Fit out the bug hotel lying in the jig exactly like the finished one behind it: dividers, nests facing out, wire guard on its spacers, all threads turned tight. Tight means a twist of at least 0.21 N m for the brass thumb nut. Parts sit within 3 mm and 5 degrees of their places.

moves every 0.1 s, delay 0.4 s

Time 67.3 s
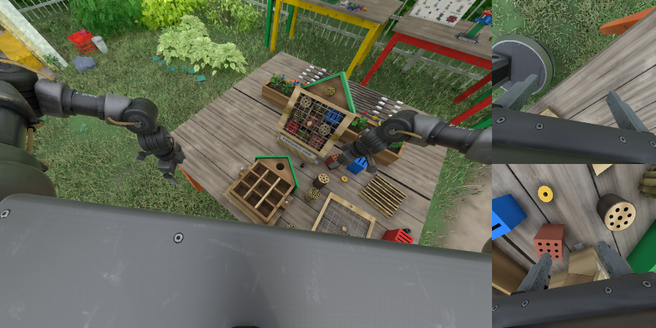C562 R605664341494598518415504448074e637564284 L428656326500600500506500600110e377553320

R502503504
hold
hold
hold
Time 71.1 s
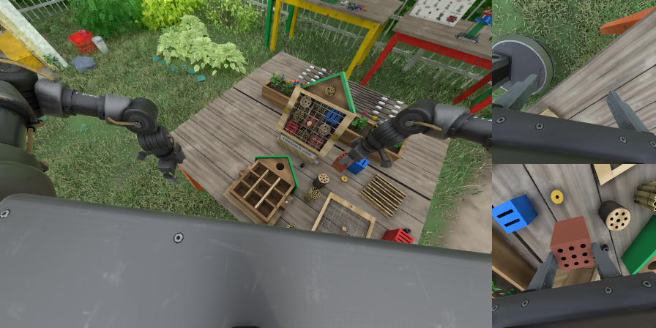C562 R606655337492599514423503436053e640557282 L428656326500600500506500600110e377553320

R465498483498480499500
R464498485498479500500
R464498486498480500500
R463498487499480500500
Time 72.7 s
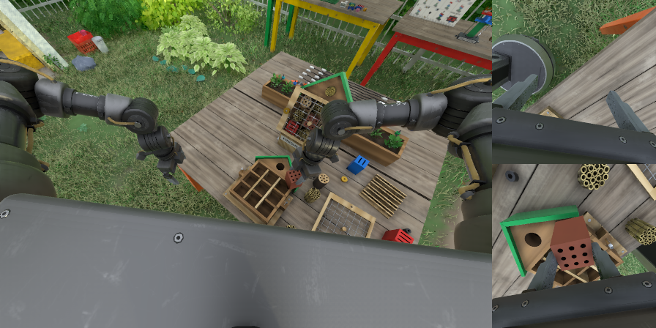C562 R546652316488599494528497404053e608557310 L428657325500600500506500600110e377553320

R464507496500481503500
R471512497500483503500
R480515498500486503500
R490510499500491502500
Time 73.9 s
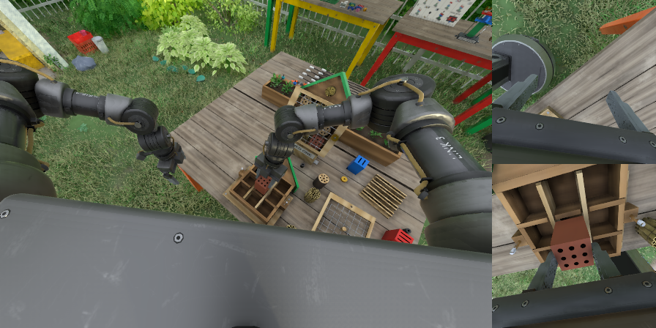C562 R517658313486598484576500435053e581563319 L428657326500600500506500600110e377554320

R500521499
R501527499e496518497
R501527500e495517497
R500525500e494515497
R500519500
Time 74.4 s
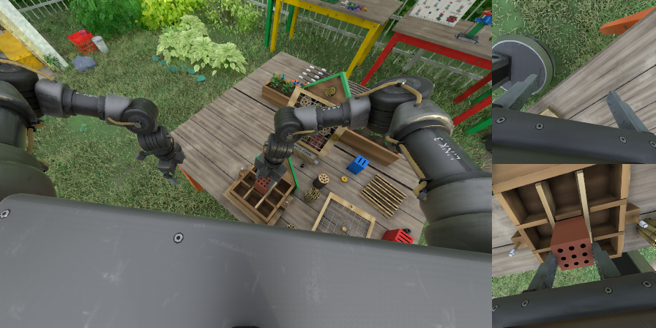C562 R517661313486598484576500435053e581565319 L428657325500600500506500600110e377554320

R500511500
hold
hold
R500500499500500500510
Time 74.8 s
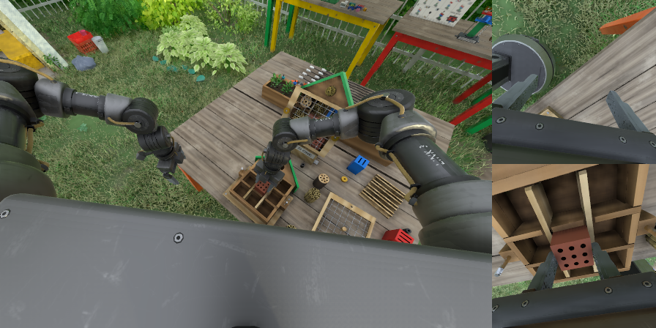C562 R517672313486598484575500434053e579572318 L428657325500600500506500600110e377553319

R500500499500500500503
R501498499
R503490500
R508483501
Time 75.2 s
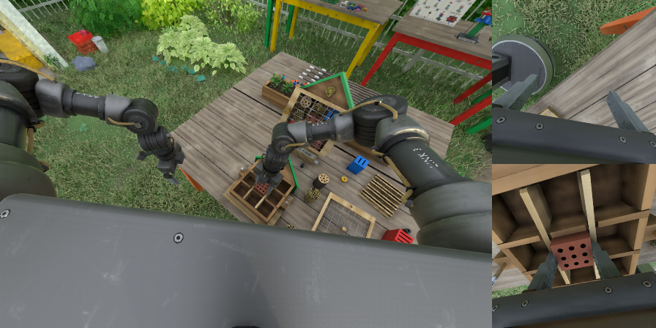C562 R517675313486598484576500434053e578575317 L428657325500600500506500600110e377554320

R525483502501500499500
R543488504502500498517
R555493505502501498500
R558496505e546485488
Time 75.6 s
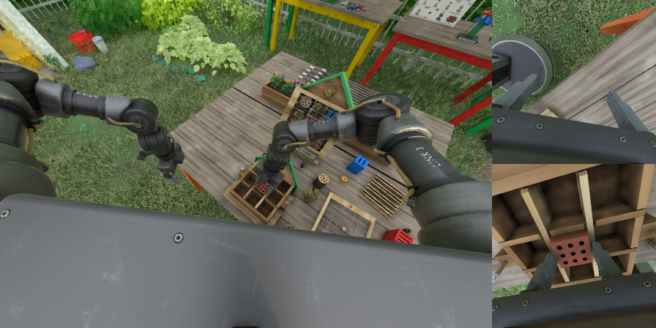C562 R518673313486598484576500435057e579574317 L428657325501600500506500600110e377554320

R560498505501501498500e546485485
R559498506502501498500
R558498507502501498500
R559499509502501498500
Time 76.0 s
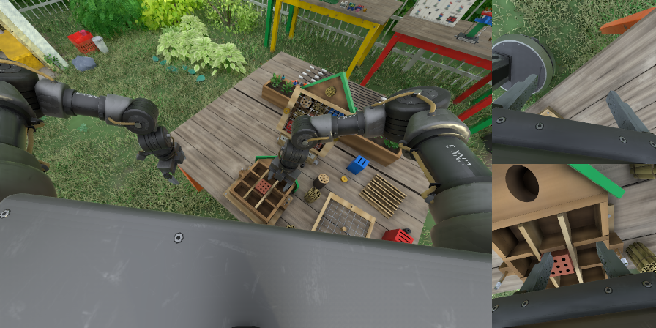C562 R535668314488598487575500434073e592568316 L428657326501600500506500600110e377554320

R559499510502501497500
R559499512502501497500
R557499514502501498500e526490481
R557499516502501498500
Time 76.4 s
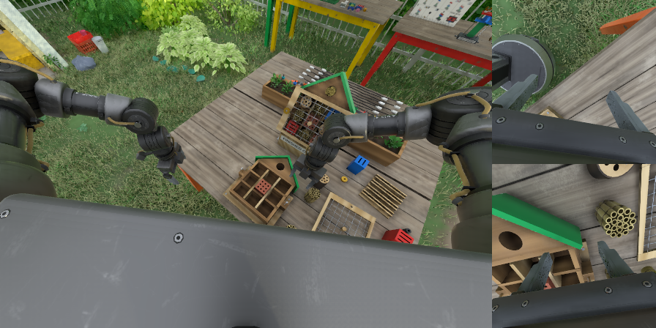C562 R560667317490599489574500433074e611563308 L428657326501600500506500600110e377553320

R556499517502501498500e522498480
R555499519502501498500e519501481
R556499521502501498500e513499487
R555498522502501498500e507496493
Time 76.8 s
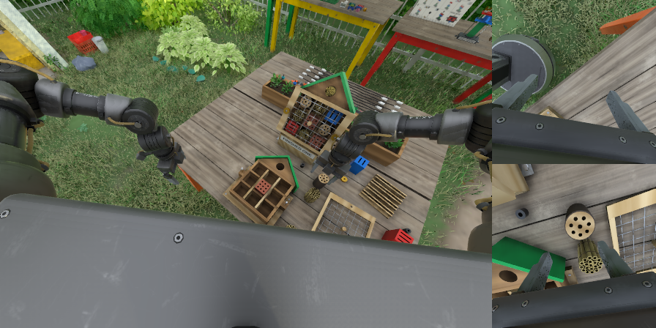C562 R587667323493599492573500432074e627558297 L428657326501600500506500600110e377554320

R554498524503501497500
R553499525503501497500
R553501525502501498500
R553502524502501498500
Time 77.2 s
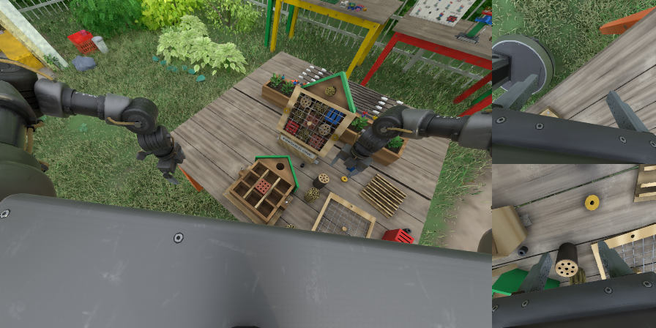C562 R610666332495600495572500431074e632557292 L428656326500600500506500600110e377553320

R543506520502500498500e489515507
R532509515502500498500
R517507508
R506503503
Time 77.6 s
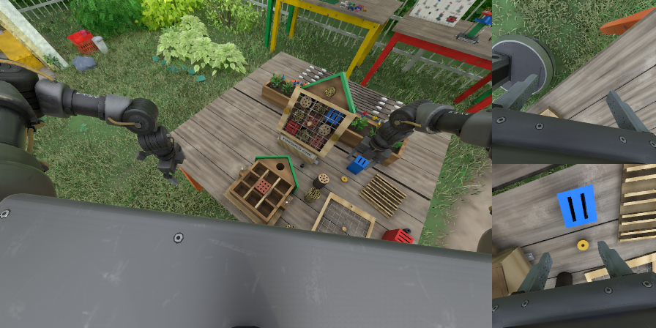C562 R630666341498600498571500430074e632558292 L428657326500600500506500600110e377554320

hold
hold
hold
R499510501
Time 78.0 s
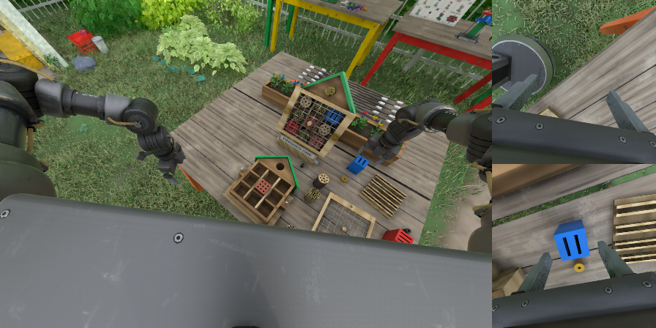C562 R641669345499600500571500430074e627564295 L428657325500600500506500600110e377553319

R498519501
R498522500
R499518500
R500510500
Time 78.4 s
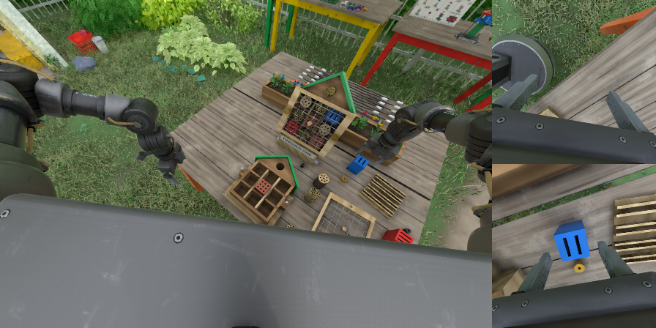C562 R641669346500600500571500430074e627564296 L428657326500600500506500600110e377553320

hold
R500500500
R500500500500500500472
hold
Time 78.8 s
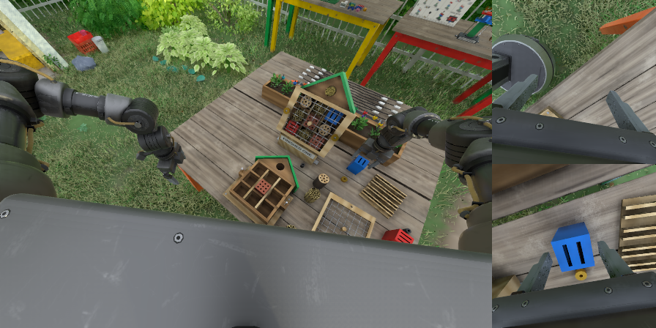C562 R641677346500600500571500430074e623571297 L428657325500600500506500600110e377553319

hold
hold
R499500499
hold
R500498500
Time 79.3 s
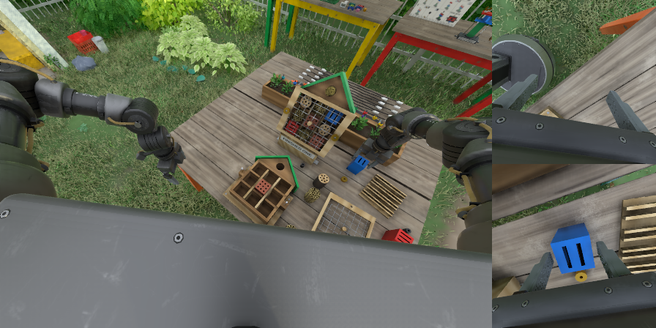C562 R641678346500600500571500430062e622572298 L428657326500600500506500600110e377553320

R500490500500500500490
R500481500
R500476500
R500476499
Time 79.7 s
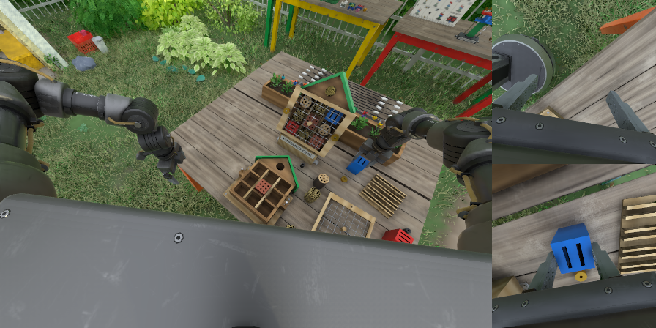C562 R640678346500600500571500430053e623571297 L428657326500600500506500600110e377553320

R500484499
hold
R500500500
hold
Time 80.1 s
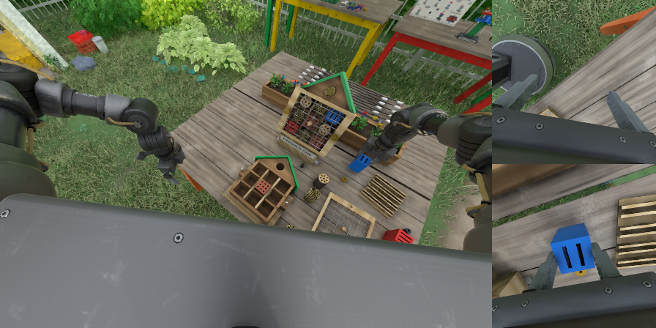C562 R640670346500600500571500430053e627564296 L428657326500600500506500600110e377553320

hold
hold
hold
R493486498
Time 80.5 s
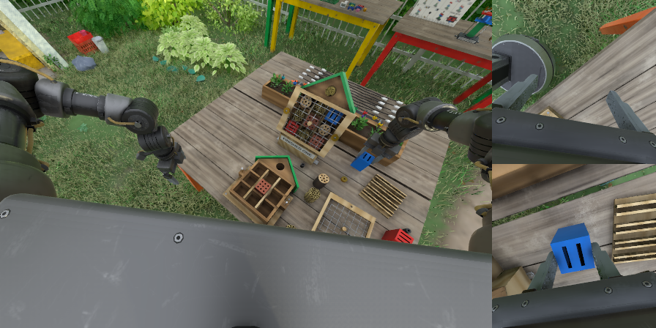C562 R641668346500600500571500430053e628563295 L428657325500600500506500600110e377553320

R484474495
R470471491501499500500
R458477486500499500500
R452483484
R450489484499499500500
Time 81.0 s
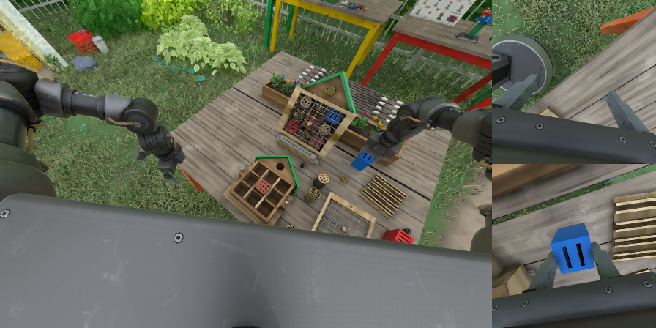C562 R639664345500600500571500430053e628562294 L428657325500600500506500600110e377553319

R449493485e498494502
R448495484500499501500e495496507
R449495483500499501500e493497508
R448494484
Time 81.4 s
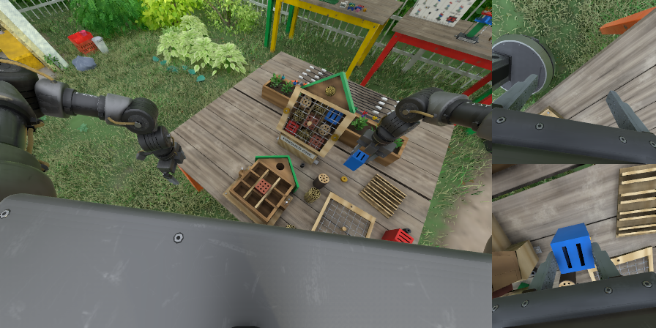C561 R619655339501600500572500431053e635553290 L428657326500600500506500600110e377554320

R448495484499499500500
R449496484499499500500
R449495484
R449495484500499501500
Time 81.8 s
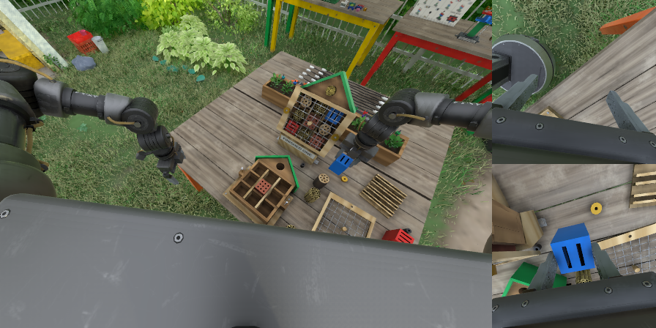C562 R601653333500600501573500431053e633552292 L428656326500600500506500600110e377553320

R449495483e472501522
R449496483500499500500e467501524
R449497484500499500500e464502524
R449500484e461505523
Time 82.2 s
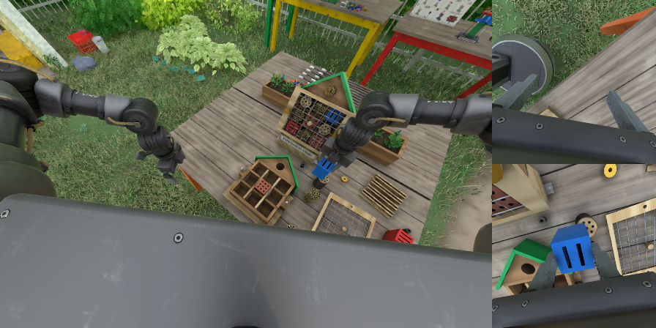C562 R579651327500600500573500432053e626553298 L428656325500600500506500600110e377553319

R449506484500499500500
R454512486500499500500
R467518489
R482520494500499501500
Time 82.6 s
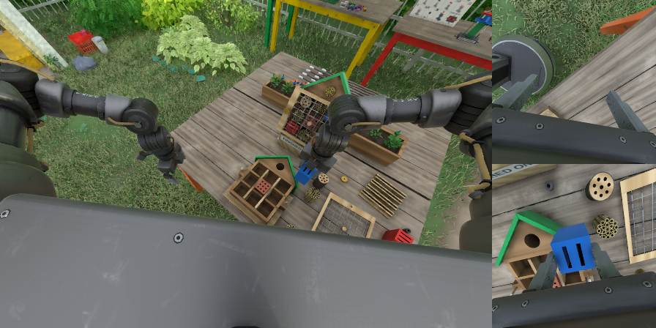C562 R558650320500600500574500433053e613554308 L428657326500600500506500600110e377553320

R494514497
hold
R501501500
R500500500
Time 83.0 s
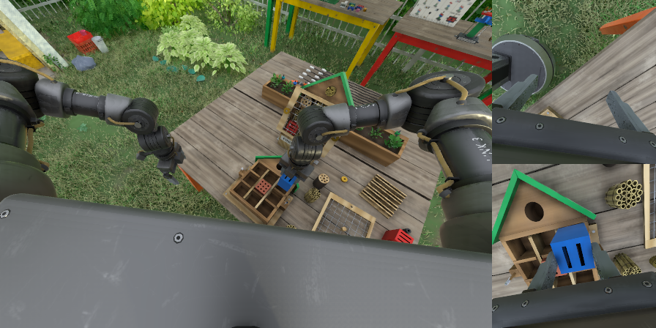C562 R541657315500600500575500434053e596562316 L428657325501600500506500600110e377554320

hold
hold
hold
R500501500
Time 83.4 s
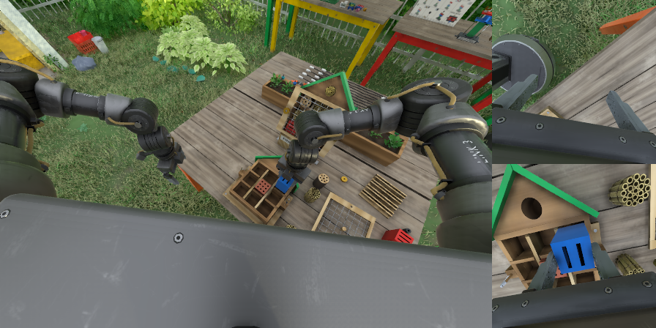C562 R541659315500600500576501435053e595563316 L428657326500600500506500600110e377553320

R500504500
R500513500
R500522500
R500528500
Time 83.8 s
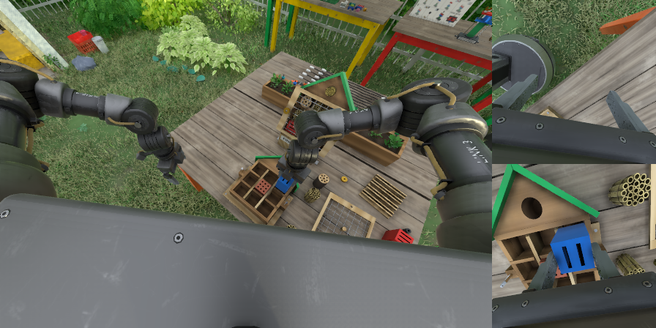C562 R541659315500600500576500434053e595563315 L428657325500600500506500600110e377554320

R500528500
R500525500
R500521500
R500512500
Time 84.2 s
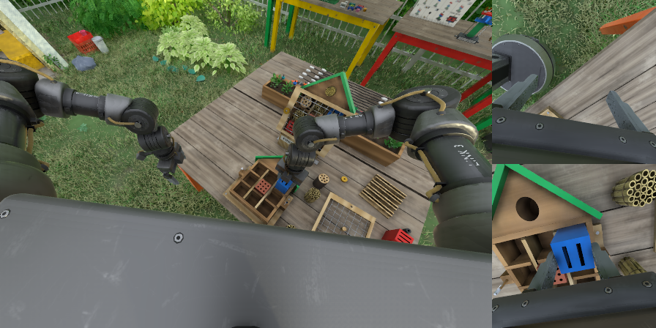C562 R541667315500600500576500434053e595569314 L428657325500600500506500600110e377554320

hold
hold
R500500499500500500510
R500500499500500500504e498497502
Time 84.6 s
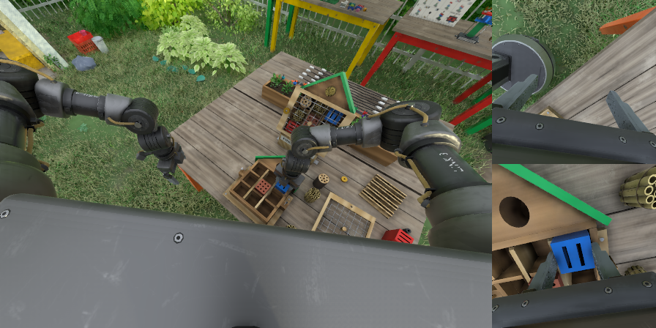C562 R541675315500600500575500434053e594575313 L428657325500600500506500600110e377553320

R500498499
R501490499
R506482498
R520482490500501500500
R536487482500501500517
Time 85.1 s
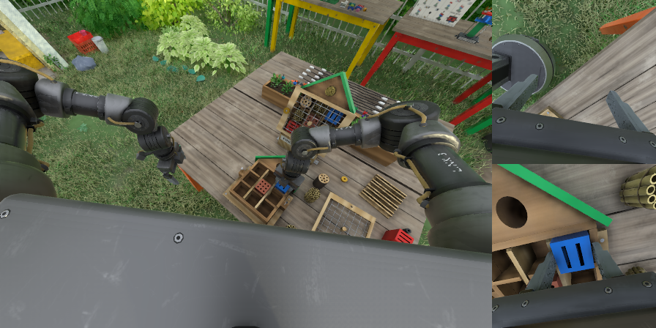C562 R541675315500600500576500435057e593574313 L428656325500600500506500600110e377553320

R546493477500501500500
R551496475500501500500
R552497474e550492470
R552498474500501500500e549492465
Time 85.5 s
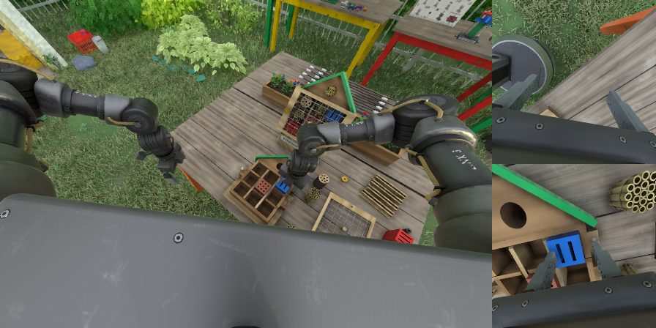C562 R549668311500600501575501434061e602570311 L428656325501600500506500600110e377553319

R551499474e549492460
R552499473499501500500
R551499474499501500500
R552499474
